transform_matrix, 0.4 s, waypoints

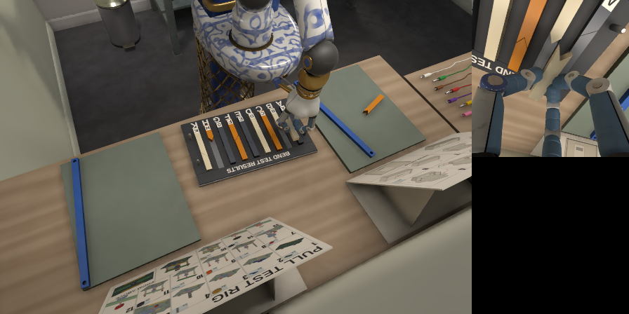R 469 -66 68, 0 -3 -100, 14 99 -3, 9, tips 0 -18 146, 6 8 142, -5 8 142. Base. Camera 839 -447 751, -44 23 -87, 43 90 3
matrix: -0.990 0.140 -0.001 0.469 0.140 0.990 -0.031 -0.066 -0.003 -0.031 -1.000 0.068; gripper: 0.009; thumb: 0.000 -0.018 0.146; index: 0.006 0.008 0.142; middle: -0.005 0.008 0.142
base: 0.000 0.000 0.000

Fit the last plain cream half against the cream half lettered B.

matrix: -0.994 0.105 -0.006 0.467 0.105 0.994 -0.038 -0.073 0.002 -0.039 -0.999 0.064; gripper: 0.000; thumb: 0.000 0.004 0.134; index: -0.011 -0.006 0.129; middle: 0.011 -0.006 0.129
